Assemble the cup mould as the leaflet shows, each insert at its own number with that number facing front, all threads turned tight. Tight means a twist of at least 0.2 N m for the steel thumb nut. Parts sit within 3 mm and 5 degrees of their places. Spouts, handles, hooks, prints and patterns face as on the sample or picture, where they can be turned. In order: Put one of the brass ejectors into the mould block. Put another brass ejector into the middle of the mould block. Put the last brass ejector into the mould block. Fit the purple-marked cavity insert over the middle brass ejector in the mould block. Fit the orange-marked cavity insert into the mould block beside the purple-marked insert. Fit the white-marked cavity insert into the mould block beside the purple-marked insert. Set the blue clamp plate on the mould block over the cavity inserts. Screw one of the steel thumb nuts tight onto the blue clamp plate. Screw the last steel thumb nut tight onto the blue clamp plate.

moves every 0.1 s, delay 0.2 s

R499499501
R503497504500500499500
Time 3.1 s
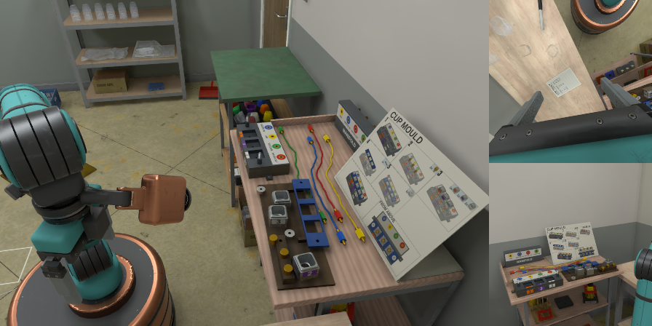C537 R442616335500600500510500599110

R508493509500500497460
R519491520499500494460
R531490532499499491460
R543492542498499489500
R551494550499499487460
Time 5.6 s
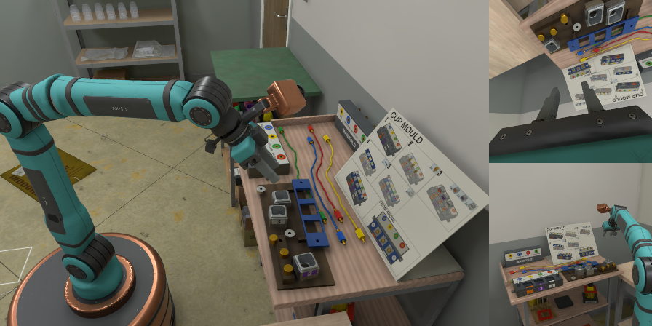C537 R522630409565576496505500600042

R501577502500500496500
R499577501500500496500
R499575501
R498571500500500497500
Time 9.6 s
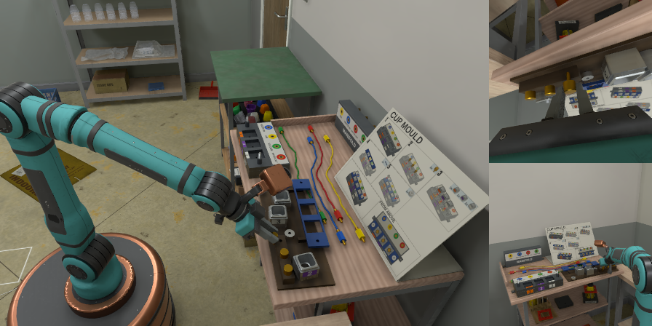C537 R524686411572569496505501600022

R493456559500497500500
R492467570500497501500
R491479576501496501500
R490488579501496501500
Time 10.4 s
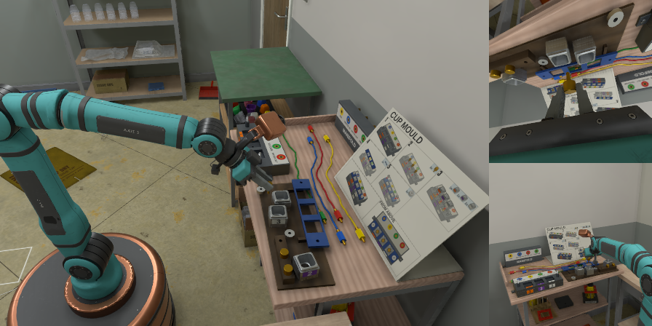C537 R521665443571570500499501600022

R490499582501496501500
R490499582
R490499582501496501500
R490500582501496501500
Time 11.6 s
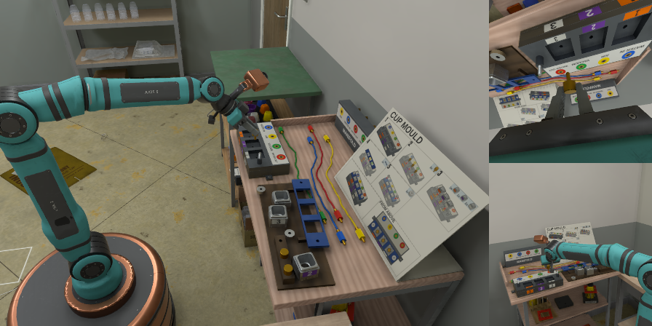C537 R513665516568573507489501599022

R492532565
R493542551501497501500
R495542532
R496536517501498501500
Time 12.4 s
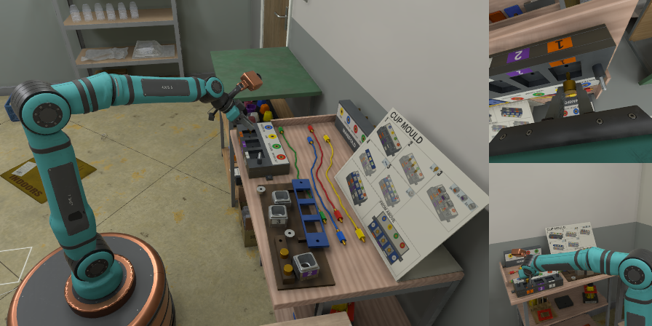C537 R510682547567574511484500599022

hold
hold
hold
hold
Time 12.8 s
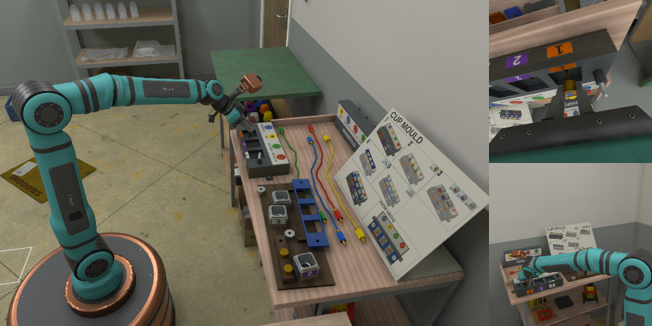C537 R510683547566574511483500599022

hold
R499498498
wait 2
R498499498
R497501498
R497503497
R497504498
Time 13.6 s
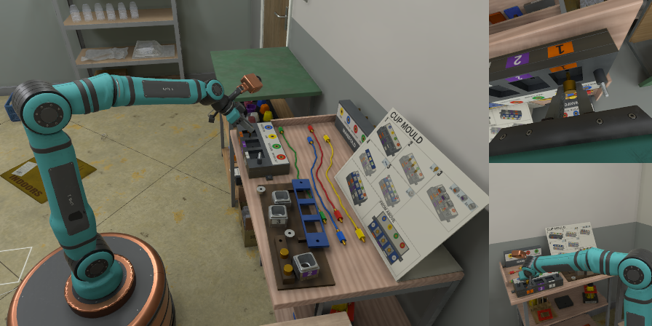C537 R509683547566574511483500599022

R498505498
R499506499
R499507499
R499507499
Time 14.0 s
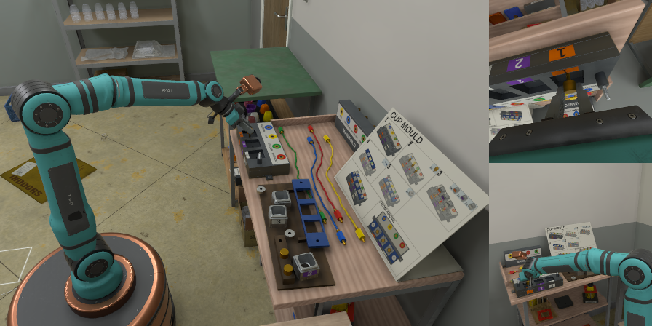C537 R509685546566574511483500599022

R499507499
R499506499
R499506499
R499506499
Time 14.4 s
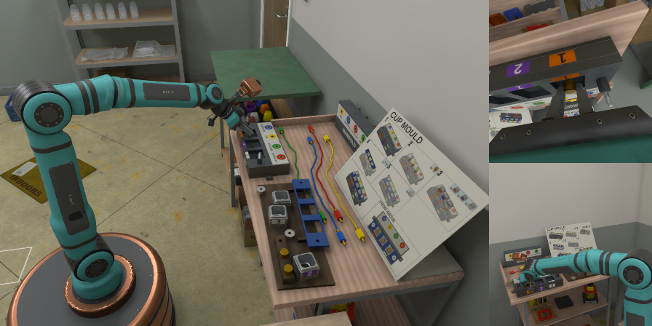C537 R509687546566574511483500599022

R499505499
hold
R499501498500500500510
R499500498500500500508
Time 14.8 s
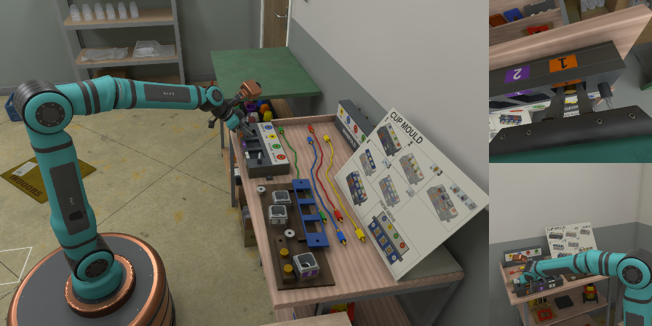C537 R509690546566574511483500599022

hold
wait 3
R499490500
R499480499
R500465492
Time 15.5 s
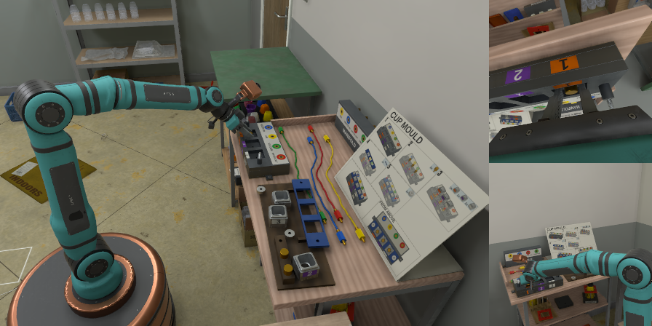C537 R509690546566574511483500599030

R502453483500501500512
R504451466
R507455450
R508465436500502500500
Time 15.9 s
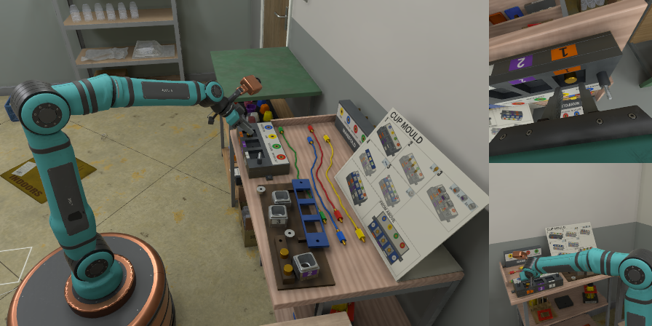C537 R509683545566574511483500599041

R509476429
R510485425
R510492423500502499500
R510495422
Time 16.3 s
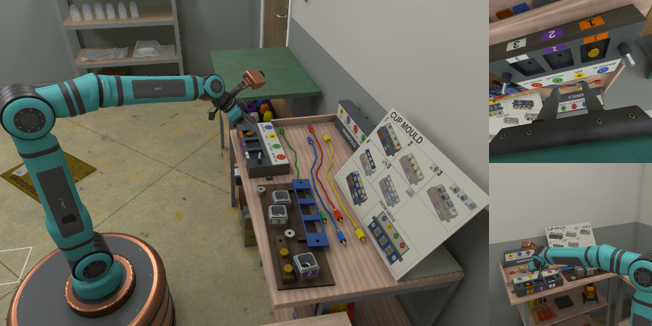C537 R512671529566574510485500599042

R510497422
R510498422500502500500
R511498422
R511498422500502500500
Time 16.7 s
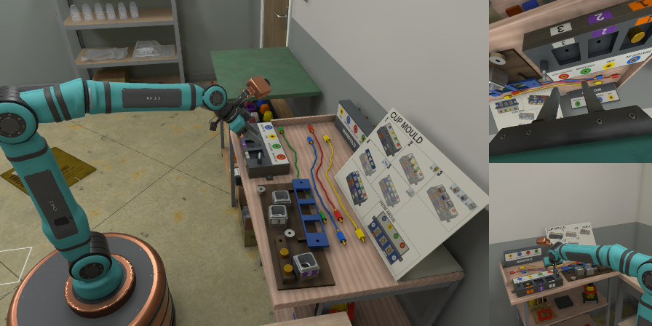C537 R515669506567574510486500599042

R510498422
R510499421
R510499422499502500500
R511499422
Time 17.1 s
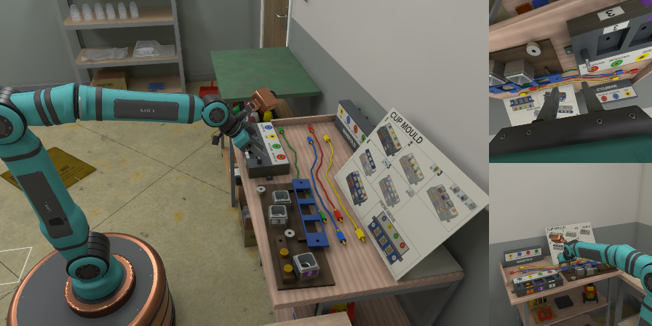C537 R519669484567574509487499599042

R511499422
R511499422499502499500
R510499422
R510499422500502499500
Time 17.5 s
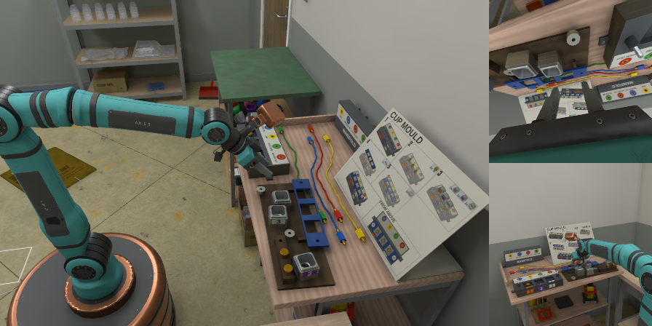C537 R522669461567574508488499599042

R510499422500502500500
R511500422
R511502422499502500500
R511506423499502500500
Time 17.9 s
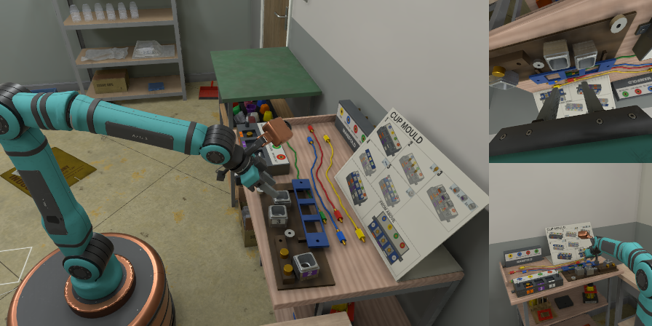C537 R525669438567574507490499599042

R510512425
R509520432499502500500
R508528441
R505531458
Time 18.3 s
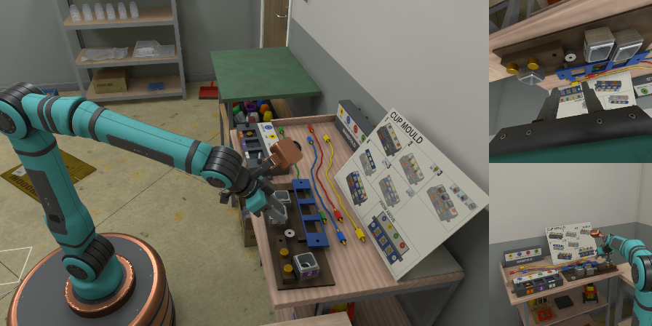C537 R529671415567574506491500600042

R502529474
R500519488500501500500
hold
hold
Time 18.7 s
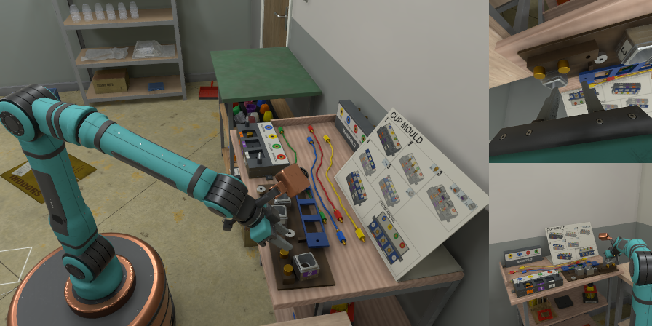C537 R531680400567574505492500600042

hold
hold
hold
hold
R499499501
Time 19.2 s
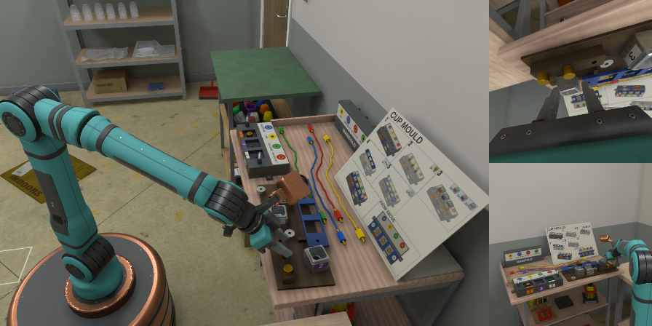C537 R531682398567574505493500600042

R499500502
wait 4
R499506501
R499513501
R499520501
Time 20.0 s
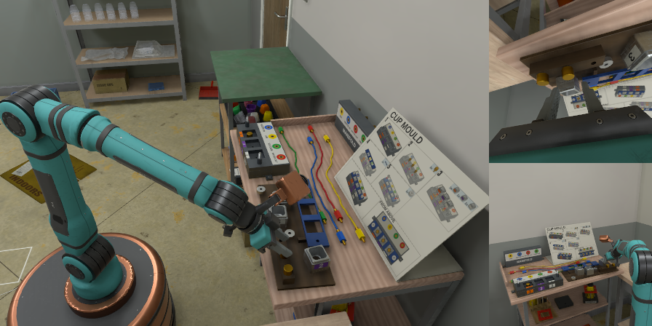C537 R531683399567574505493500600042

R499521501
R499515501
hold
hold
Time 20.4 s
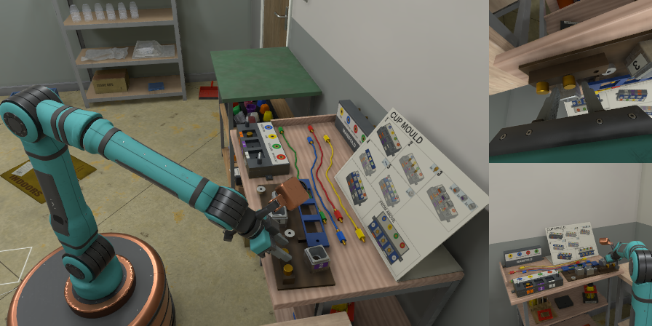C537 R531688399567574505493500600042

R499500501500500500460
R499499500500500500460
R499499500500500500465
hold
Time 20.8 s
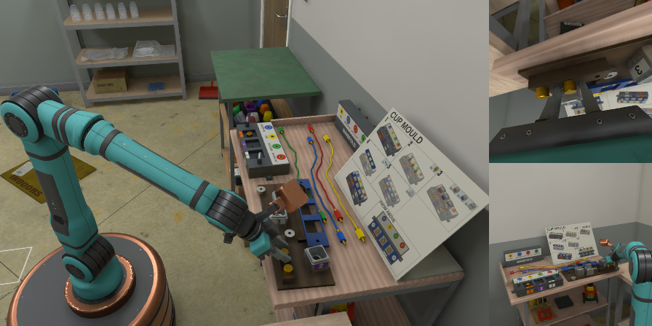C537 R531690399567574505493500600025

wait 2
R499490501
R499480501
R499462504
R498448509
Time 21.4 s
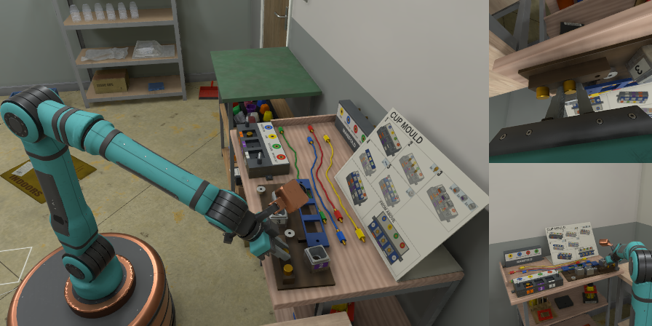C537 R531689399567574505493500600022

R496440523500499499500
R494441538
R491451554500498499500
R489463566
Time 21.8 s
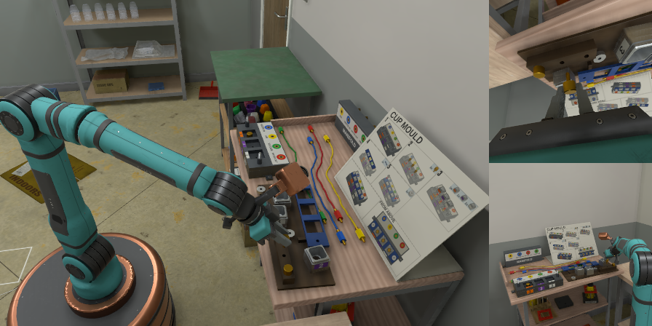C537 R531675402567574505493500600022

R488476573500498500500
R488485577500498500500
R488492579500498500500
R488495580500498500500
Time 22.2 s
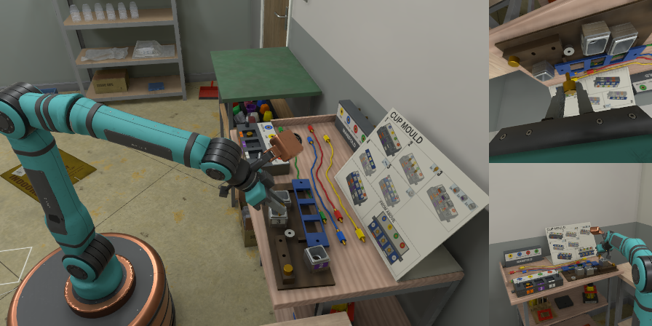C537 R528664421567574506492500600022

R487498580
R487499580501498500500
R487498580501498500500
R487498580
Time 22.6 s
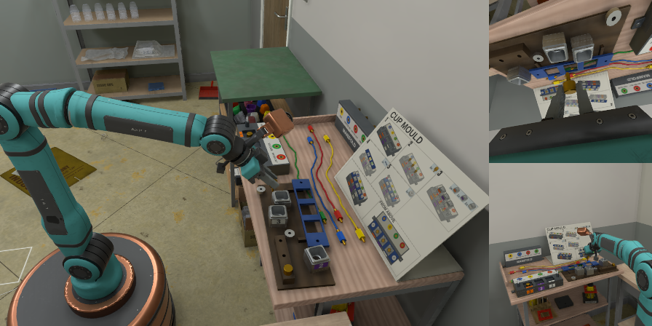C537 R525663444567574506490501600022

R487499580500498500500
R487499580500498500500
R487499580
R487499580501498500500
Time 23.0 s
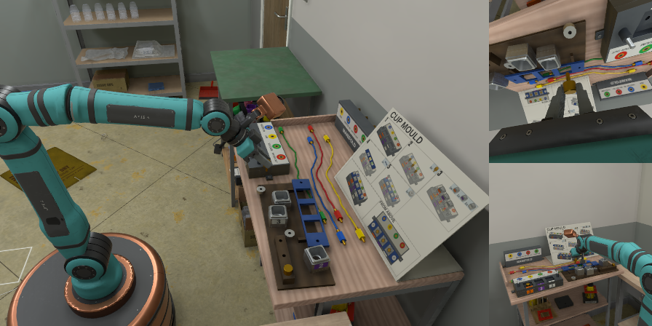C537 R521663468567574507489500599022

R487499580501497500500
R487500579
R487503579
R487507579501498500500
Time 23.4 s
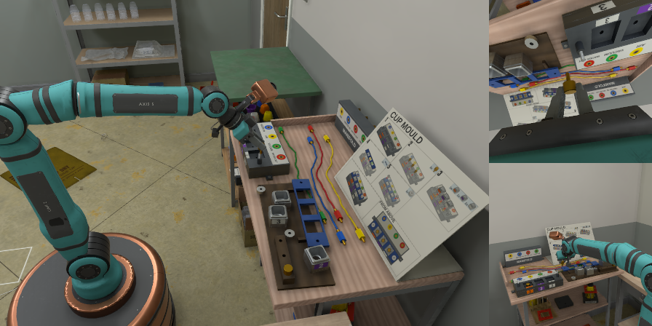C537 R518663491567574509487500599022

R488514577
R488524572500498500500
R490537560500498500500
R492546545
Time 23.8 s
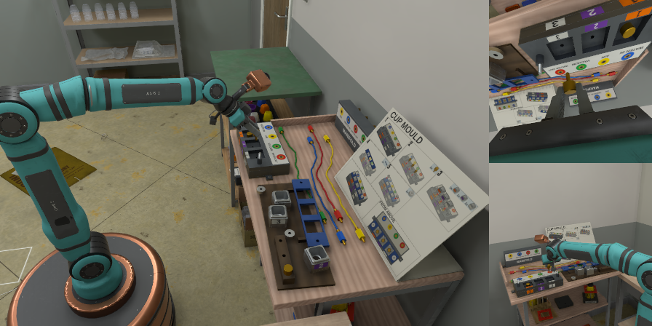C537 R514666514567574510485500599022

R495545528501498500500
R496537514
R497523505
R498512501
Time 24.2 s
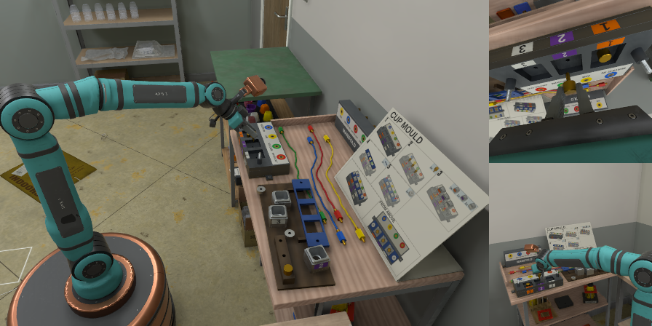C537 R512679528566574511484500599022

hold
hold
hold
hold
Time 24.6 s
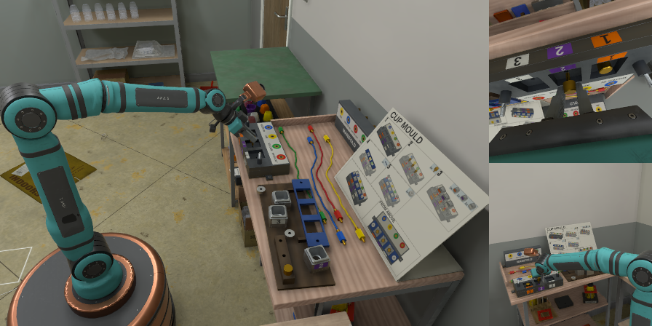C537 R512683529566574512483500599022

hold
hold
R499498498
hold
hold
R499498498
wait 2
R499499499
R499501499
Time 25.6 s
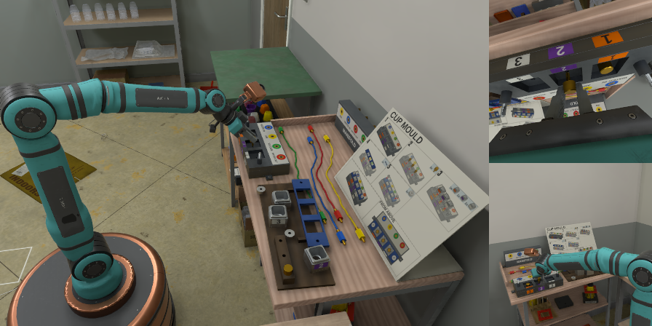C537 R512683529566574512483500599022

R499503499
R499505499
R499505499
R499506499
R499506499
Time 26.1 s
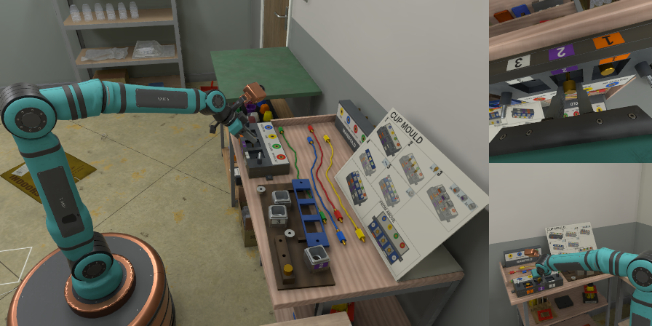C537 R512684529566574512483500599022

R499506499
R499506499
R499506499
R499506499
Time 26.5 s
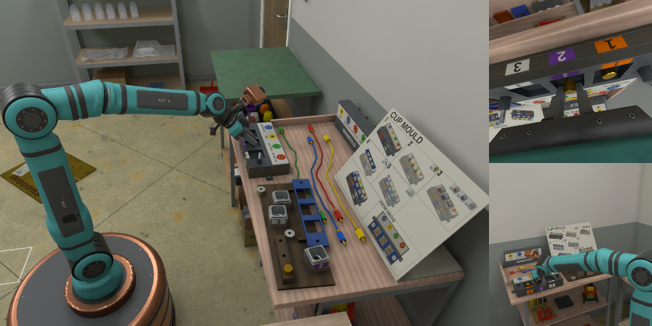C537 R512687529566574512483500599022

R499506499
R499504499
R499502499
R499500499500500500510
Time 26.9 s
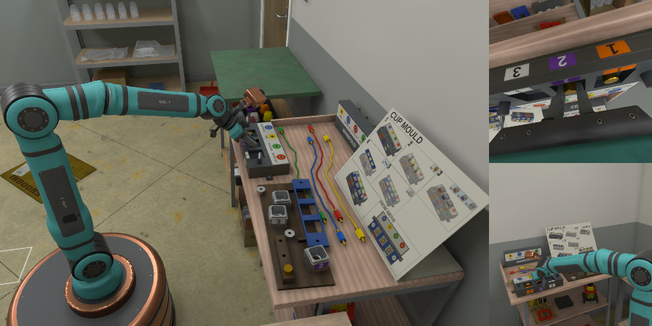C537 R512689529566574512483500599022

R499499499500500500508
hold
hold
hold
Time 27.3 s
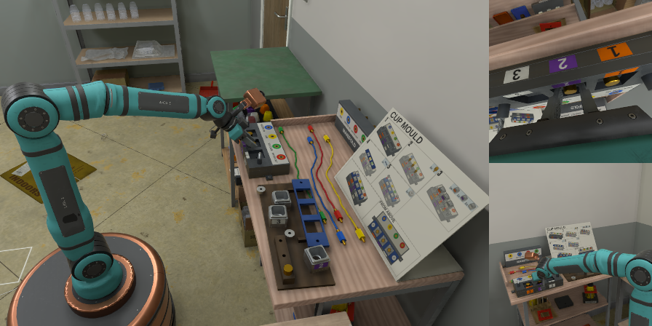C537 R512690529566574512483500599030

hold
R499490499
R499479498
R500463491500501500500
R501451480500502500512
R504450463
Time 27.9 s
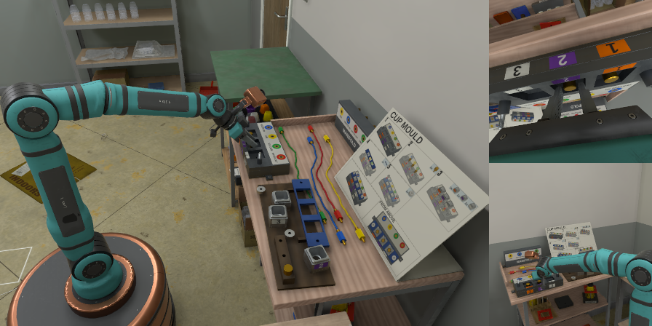C537 R512687529566574512483500599030

R507455447500502500500
R509467433500502500500
R509477425500503500500
R510486421
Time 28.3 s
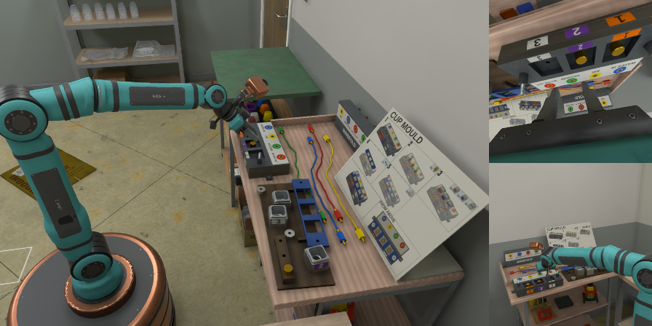C537 R514673518566574510485500599042

R510492419500503499500
R510496419499503499500
R510498419499503499500
R510498419499503499500
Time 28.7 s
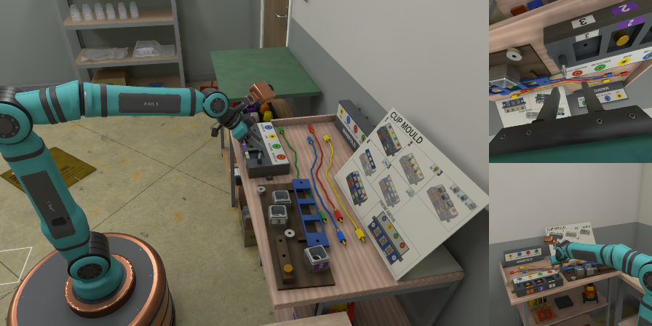C537 R517669495566574509487499599042

R510499419500503500500
R510499418500503500500
R510499418500503500500
R510499418499503500500
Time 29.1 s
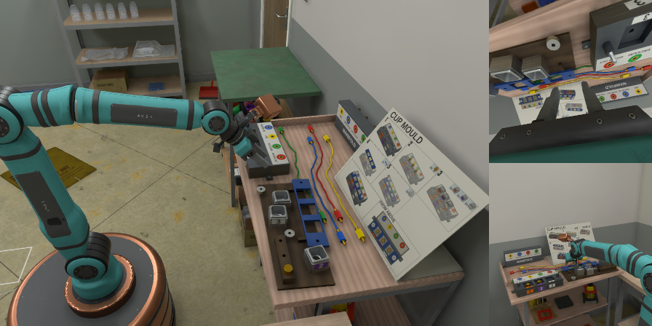C537 R520669472567574507490499599042

R510499419499503500500
R511500419499503500500
R511500419
R511499419499503499500
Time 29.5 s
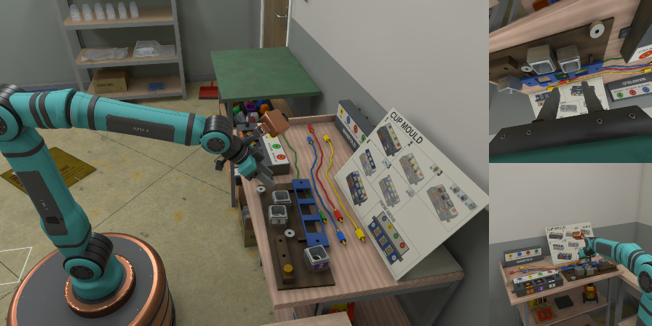C537 R524669448567574506492499600042

R510499419499503499500
R510500419
R510502419500503500500
R510505419500503500500
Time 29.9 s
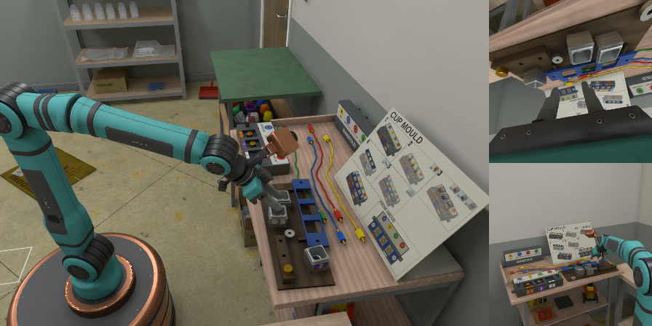C537 R527669424567574504495500600042

R510510421500503500500
R509520427499503500500
R508528437499503500500
R505532455
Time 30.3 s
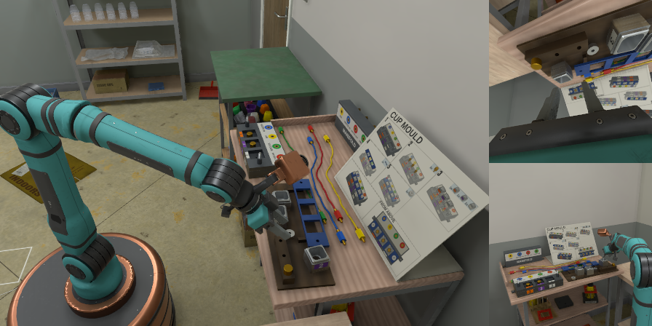C537 R530671400567574503497499600042

R503530472
R501520487
hold
hold
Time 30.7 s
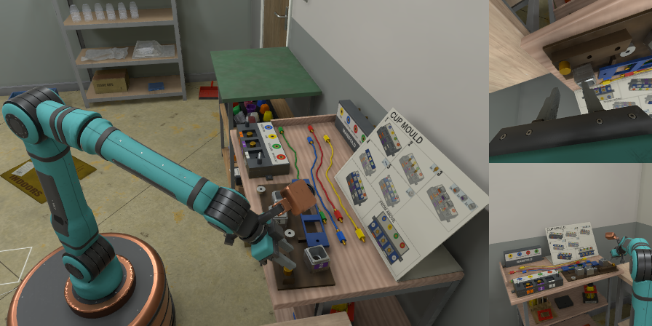C537 R532680386567574501499500600042

hold
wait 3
R499499502
hold
hold
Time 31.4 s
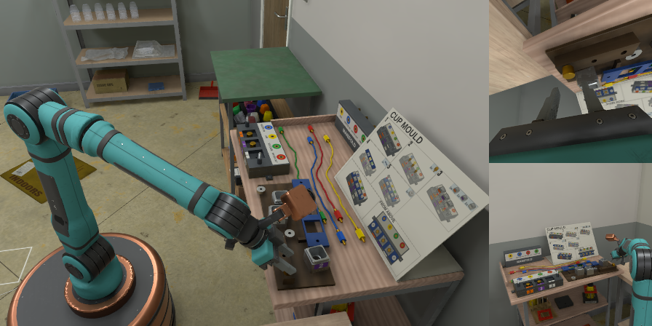C537 R533682385567574500499500600042

R499507502
R498514502
R498521502
R498522502
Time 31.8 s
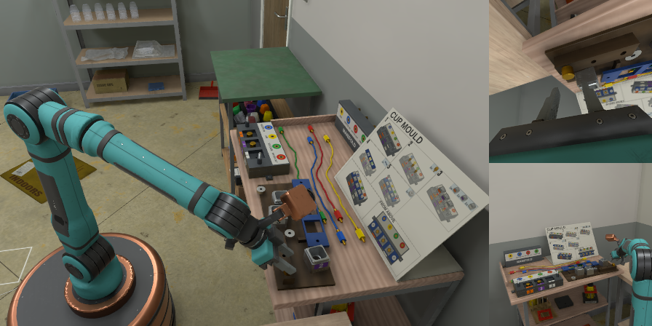C537 R533683386567574500499500600042

R498516502
hold
hold
R499500501500500500460
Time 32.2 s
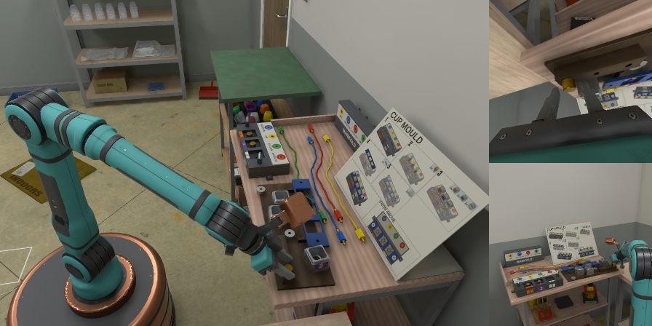C537 R532689386567574500500500600042

R499499500500500500460
R500499500500500500460
hold
hold
